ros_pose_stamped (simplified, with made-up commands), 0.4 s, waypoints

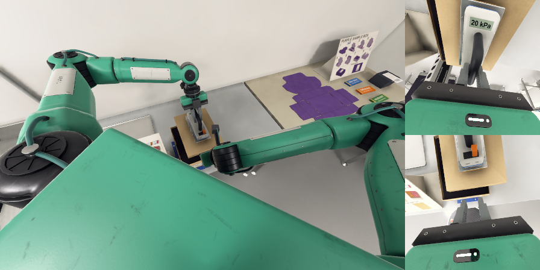R 340 112 208, 32 36 -88, 75 -66 0, 26. L 468 236 233, -24 -28 -93, 74 -67 1, 18. Base. Camera 113 37 745, 47 23 -85, 44 -90 0
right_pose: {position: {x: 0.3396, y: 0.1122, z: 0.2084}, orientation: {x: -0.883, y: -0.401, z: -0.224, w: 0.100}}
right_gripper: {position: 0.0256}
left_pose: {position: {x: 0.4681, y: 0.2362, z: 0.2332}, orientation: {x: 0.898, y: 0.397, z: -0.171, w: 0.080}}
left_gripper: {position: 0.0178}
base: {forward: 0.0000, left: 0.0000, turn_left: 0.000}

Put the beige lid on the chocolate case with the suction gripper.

right_pose: {position: {x: 0.3418, y: 0.1098, z: 0.2079}, orientation: {x: -0.883, y: -0.400, z: -0.224, w: 0.102}}
left_pose: {position: {x: 0.4705, y: 0.2337, z: 0.2343}, orientation: {x: 0.899, y: 0.397, z: -0.171, w: 0.078}}
left_gripper: {position: 0.0000}
base: {forward: -0.0143, left: 0.0123, turn_left: 0.000}
